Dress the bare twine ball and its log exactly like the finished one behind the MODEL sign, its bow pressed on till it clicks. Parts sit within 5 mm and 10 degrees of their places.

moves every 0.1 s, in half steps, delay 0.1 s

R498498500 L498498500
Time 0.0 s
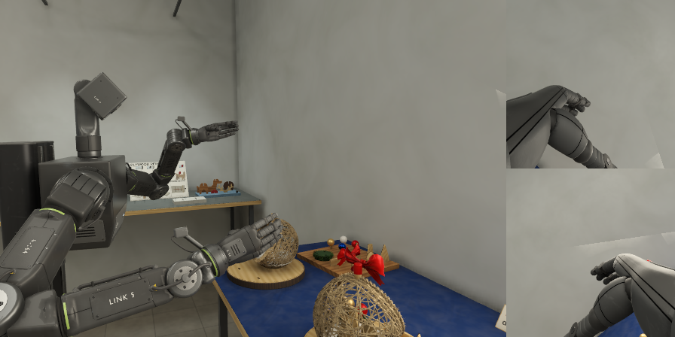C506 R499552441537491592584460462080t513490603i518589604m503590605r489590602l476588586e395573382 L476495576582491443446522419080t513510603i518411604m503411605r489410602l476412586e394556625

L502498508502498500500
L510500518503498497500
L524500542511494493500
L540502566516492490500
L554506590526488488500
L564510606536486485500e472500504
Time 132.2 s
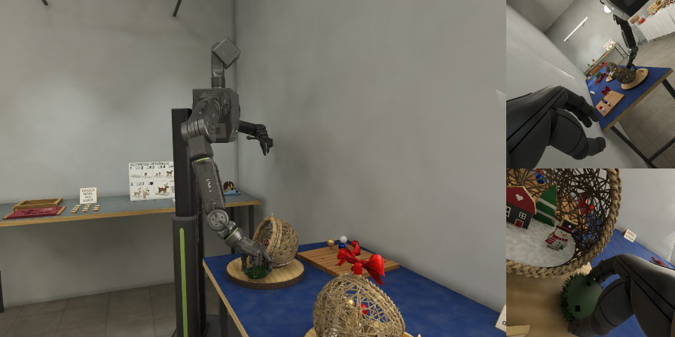C506 R500608516513599505597488477055t513504604i521572605m505573605r492536547l482535543e455500541 L518529742510591459478542588022t512478604i520444606m505443605r492466556l482467550e441478787

R496502499
R500502500499500504500
R502504501496500511500
R507506503495500515500
R507508503494500518500
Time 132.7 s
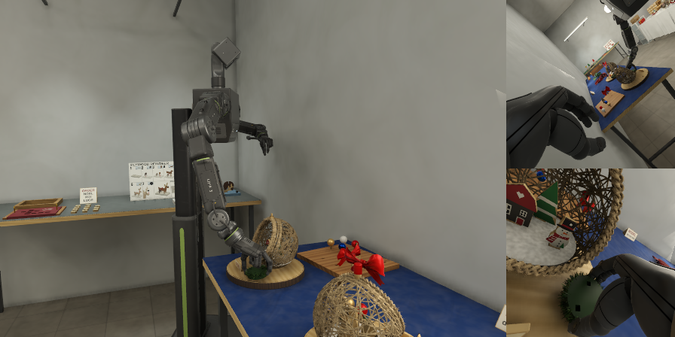C506 R500609516509599503597492477055t513505604i521572605m505573605r492536547l482535543e455500540 L518529742510591459478542588022t512478604i520444606m505443605r492466556l482467550e441478787

R507510503496500517500
R498500499501500496500
hold
hold
R498500499
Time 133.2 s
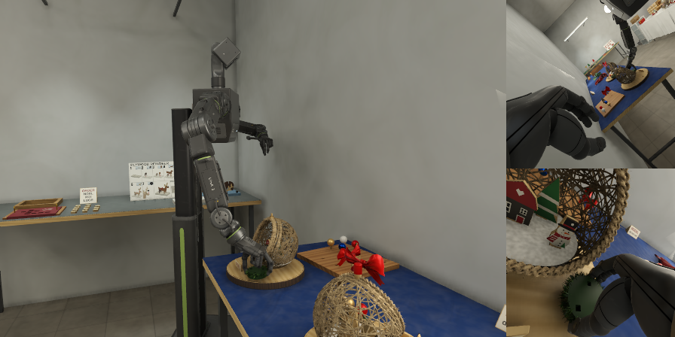C506 R500609516508600503597493477055t514504604i521572606m505573605r492536547l482535543e455500540 L518529742510591459478542588022t512478604i520444606m505443605r492466556l482467550e441478787

hold
hold
R500498500
Rt499517499i498492499m500493500
R500494500
R500492500
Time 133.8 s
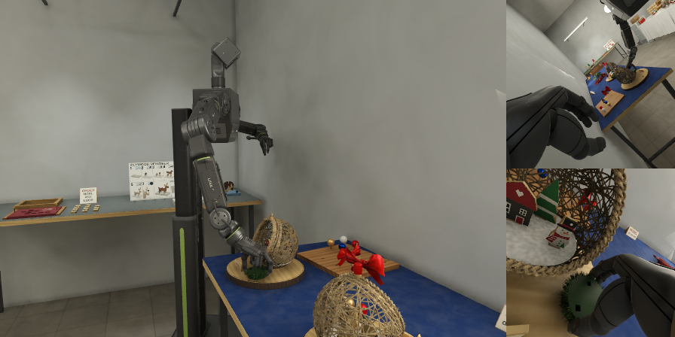C506 R500609516509600503597492477055t513505604i520572605m505573605r492536547l482535543e455500540 L518529742510591459478542588022t512478604i520444606m505443605r492466556l482467550e441478787

hold
hold
hold
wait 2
R499498502501498496500
R497498503500498492500
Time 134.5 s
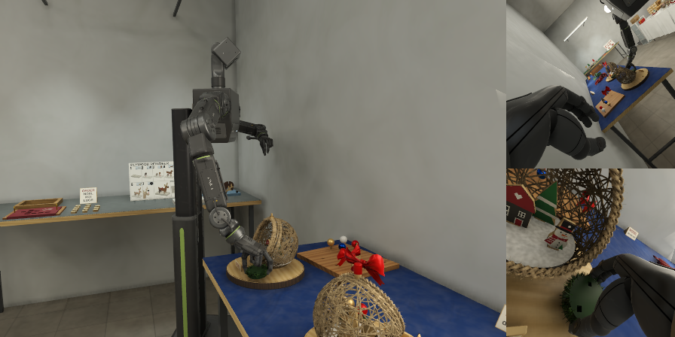C506 R500608516509600503597492477055t512505604i520572605m505573605r492536547l482535543e455499540 L518529742510591459478542588022t512478604i520444606m505443605r492466556l482467550e441478787

R497498503500498492500
R497500503
R500504502
R500506502
R500506500
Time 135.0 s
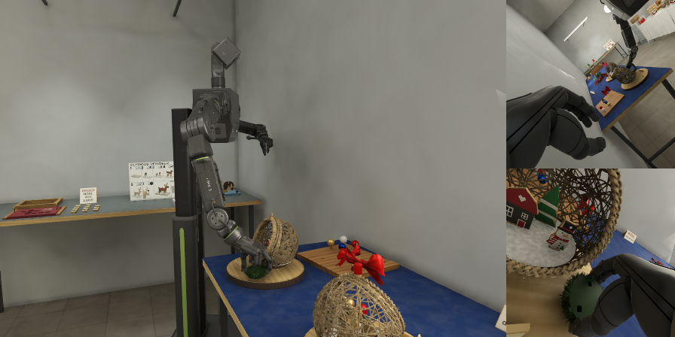C506 R500608516513599503597488478055t512505604i520572605m505573605r492536547l482535543e454500540 L518529742510591459478542588022t512478604i520444606m505443605r492466556l482467550e441478787

R498504500
R496502499
hold
R498502500497500505500
R502504501496500511500t502516499m500492499
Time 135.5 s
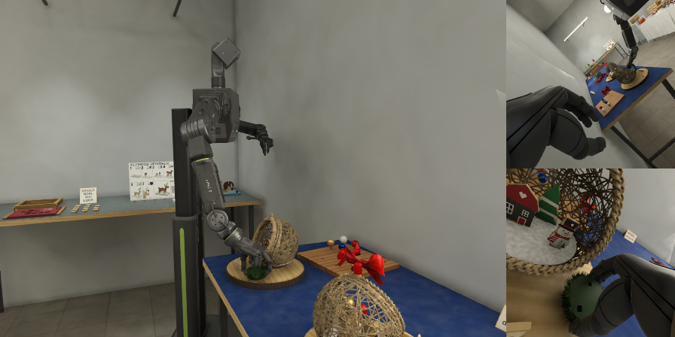C506 R500609516513599503597488478055t512505604i520573605m505573606r492536547l482535543e454501541 L518529742510591459478542588022t512478604i520444606m505443605r492466556l482467550e441478787

R505506503493500516500
R507508503494500518500
R505508503496500517500
R502506501497500513500
R500504502
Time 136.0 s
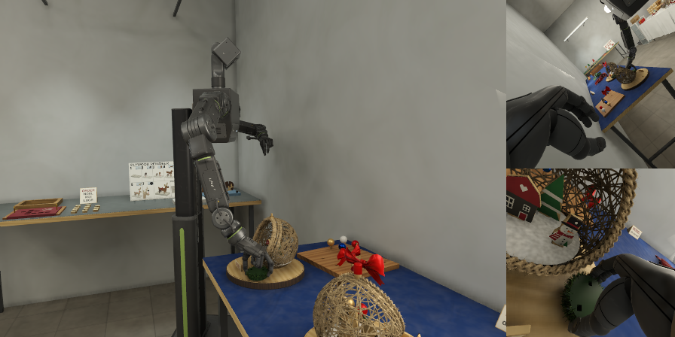C506 R501610516503600500598497479055t513505604i520573605m505573605r492536547l482535543e455499540 L518529742510591459478542588022t512478604i520444606m505443605r492466556l482467550e441478787

hold
hold
hold
Rt500512499i499493500m500493499
Rt500504500i500498500m500498500
Rt500499500i500501500m500501500
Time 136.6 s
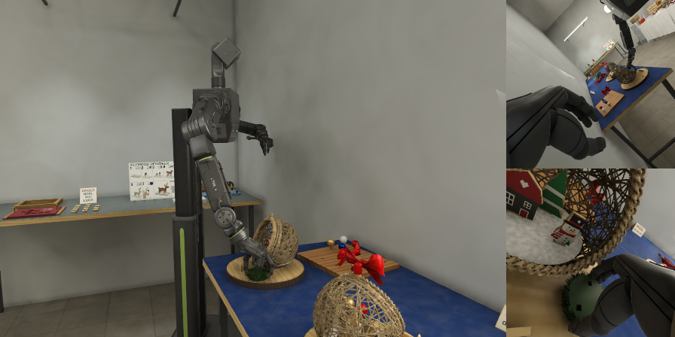C506 R501610517501600499598499479057t513505604i520574605m505574605r492536547l482535543e455499540 L518529742510591459478542588022t512478604i520444606m505443605r492466556l482467550e441478787

Rt500499500i500501500m500501500
Rt500498500i500502500m500502500
R500500500t500497500i500502500m500502500
Rt500495500i500505500m500504500r500499501l500499501
Rt500497500i500503500m500503500r500498503l500500502
Rm500501500r500499505l500499503
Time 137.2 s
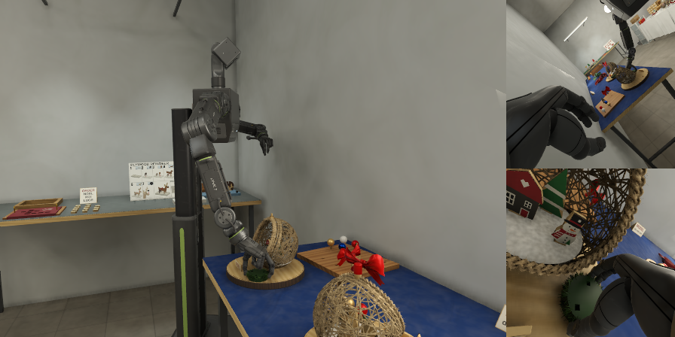C506 R501610516501600499598499478066t513500604i520579605m505578605r492535547l481535543e455500540 L518529742510591459478542588022t512478604i520444606m505443605r492466556l482467550e441478787

Rl501498505
Rr500500502
R500494502i500499500r500500502l500500502
R500486502l500500502
R500470502500502502500r500500502
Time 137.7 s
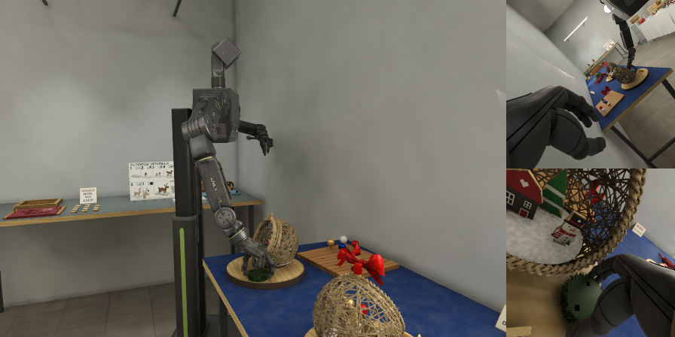C506 R501610517501600499598499479066t513500604i520579605m505579605r492534552l482533548e455499540 L518529742510591459478542588022t512478604i520444606m505443605r492466556l482467550e441478787

R502458501
R502454501r500500502
R502460501
R500472502
hold
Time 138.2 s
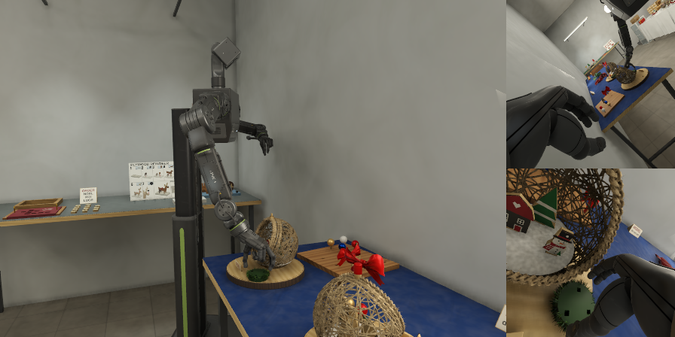C506 R501603517500600499597500477066t513500604i520578605m505579605r492534555l482533550e454491538 L518529742510591459478542588022t512478604i520444606m505443605r492466556l482467550e441478787

R498494500502500500500
R500498500
R500498500
hold
R500496500t500504500i500495500m500497499
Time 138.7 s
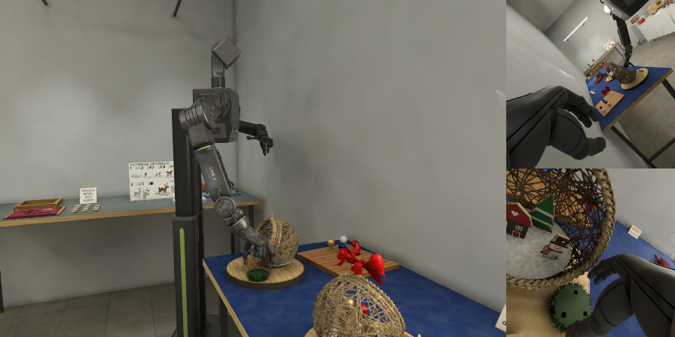C506 R501602517500600500597500478066t513500604i520578605m505579605r492534555l482533550e454490537 L518529742510591459478542588022t512478604i520444606m505443605r492466556l482467550e441478787

R505486497498500499500t500510500i500490500m500492499
R515472492496498493500t500513500i500493500m500488500
R530446489494496485500t500506500i500494500m500495500
R547422489491494478500t500504500i500495500m500495500
R566402493489492470500i500498500m500499500
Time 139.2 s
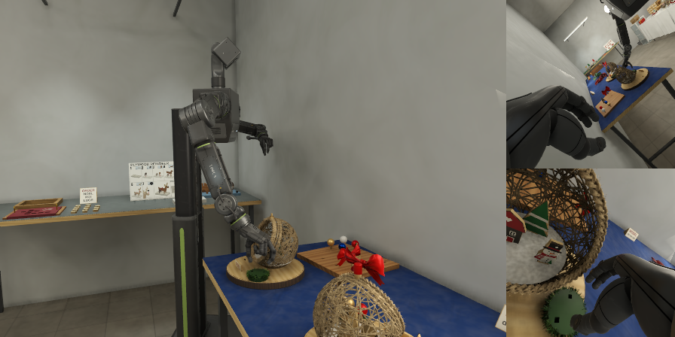C506 R503598516503600499598497478046t513511604i520570605m505569605r492534555l482533550e454488537 L518529742510591459478542588022t512478604i520444606m505443605r492466556l482467550e441478787

R581392502487490464500t500508500i499497500m500496500r500500499l500500499
R594394515488490460500t499500500i500500501m500500501r500499500l501500500
R603400529487488456500t500505500i500496500m500497500
R610416546490488457500t500498500i500499500m500499500r500500501l500500501
R611432562492488459500
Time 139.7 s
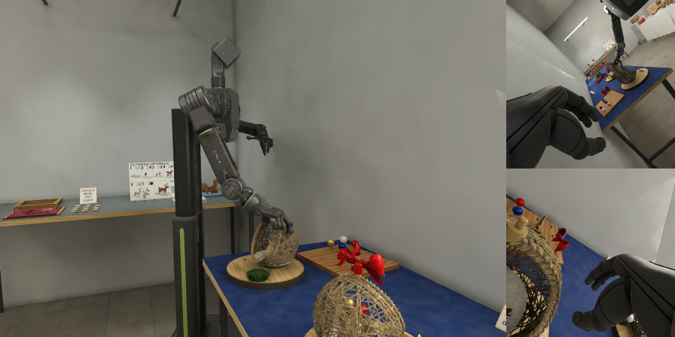C506 R522577517529595491594470487037t513515604i520565605m505566605r492533555l483533550e455477535 L518529742510591459478542588022t512478604i520444606m505443605r492466556l482467550e441478787

R611452579495488462500i500501500
R610470593498490466500
R605492605499492471500
R600506612501492477500
R596522619502494483500
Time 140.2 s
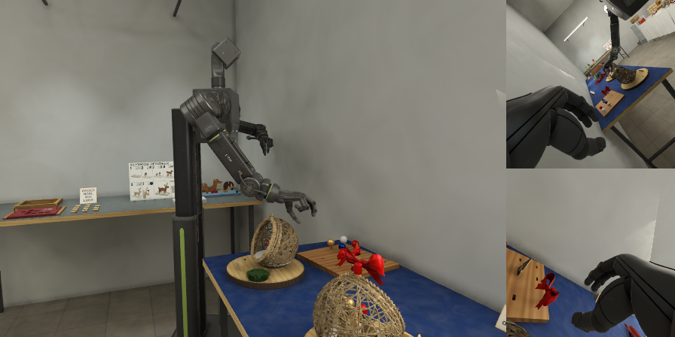C506 R544570533551586491586449494039t513513604i520565605m505565605r492534556l482533550e457487537 L518529742510591459478542588022t512478604i520444606m505443605r492466556l482467550e441478787

R591532622503494487500e536602529
R585542624504496489500
R579548625504496491500
R575554626505496495500
R571558627
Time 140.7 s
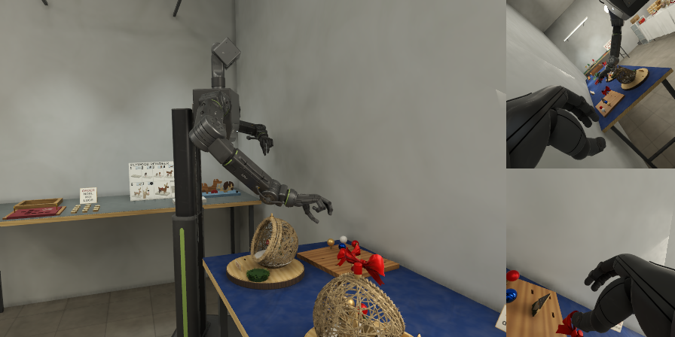C506 R562577557558581494581442495039t513513604i520565605m505565605r492534556l482533550e465508544 L518529742510591459478542588022t512478604i520444606m505443605r492466556l482467550e441478787

R567562628
R565566626502498500500
R560570622502498501500
R556572616
R550572597501498504500
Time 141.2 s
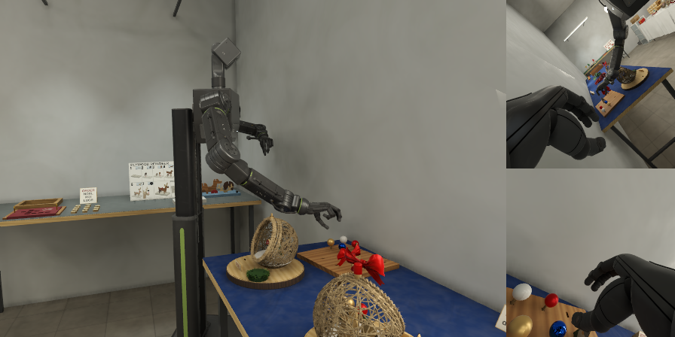C506 R575590581558581497581442496039t513513604i520565605m505565605r492534556l482533550e476526559 L518529742510591459478542588022t512478604i520444606m505443605r492466556l482467550e441478787

R545566576
R534552549
R523540527
R513522511
hold
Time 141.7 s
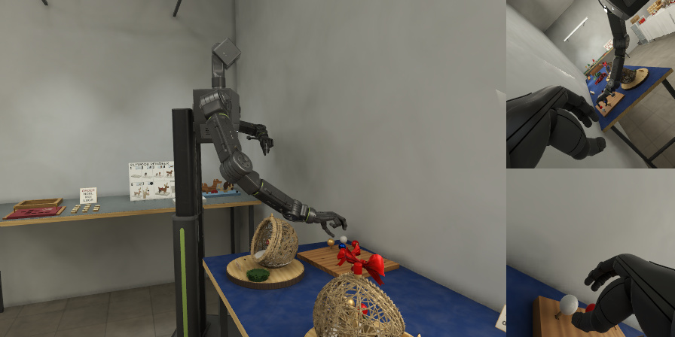C506 R583601593557582497582443496039t513513604i520565605m505565605r492534556l482533550e484533572 L518529742510591459478542588022t512478604i520444606m505443605r492466556l482467550e441478787

R500504500
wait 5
R497498497
hold
hold
R497500497
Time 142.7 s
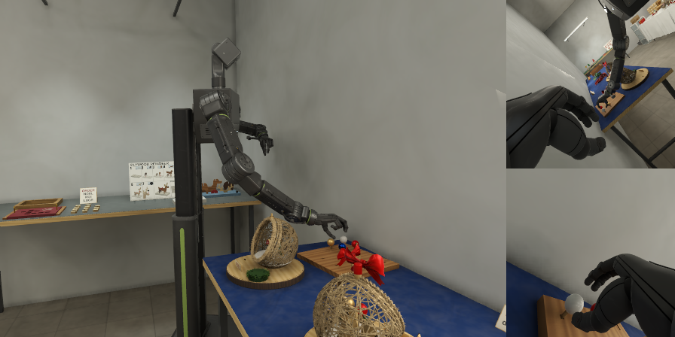C506 R583602593557582497582443496039t513513604i520565605m505565605r492534556l482533550e485534572 L518529742510591459478542588022t512478604i520444606m505443605r492466556l482467550e441478787

hold
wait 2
R504504499
R511512502
R517522502
R521528503
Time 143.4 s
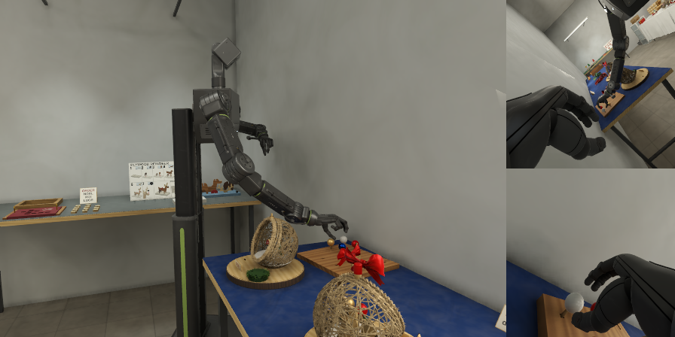C506 R584603593557582497582443496039t513513604i520565605m505565605r492534556l482533550e486534574 L518529742510591459478542588022t512478604i520444606m505443605r492466556l482467550e441478787

R519526502
R515520501
hold
hold
R500502498
